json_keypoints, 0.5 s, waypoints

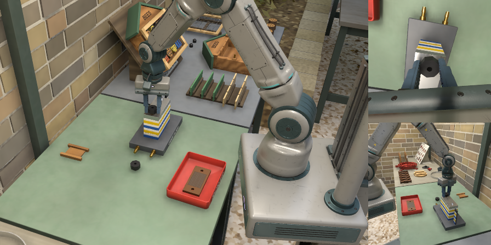R 466 -241 148, 0 0 -100, 100 0 0, 31. Base. Camera 339 897 944, 1 -80 -60, -100 -5 5
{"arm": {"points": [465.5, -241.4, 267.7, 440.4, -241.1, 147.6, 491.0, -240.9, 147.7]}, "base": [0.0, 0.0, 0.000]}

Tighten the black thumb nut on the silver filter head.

{"arm": {"points": [465.9, -240.8, 265.9, 461.8, -230.9, 145.9, 468.8, -249.6, 145.8]}, "base": [0.2, 0.0, 0.000]}
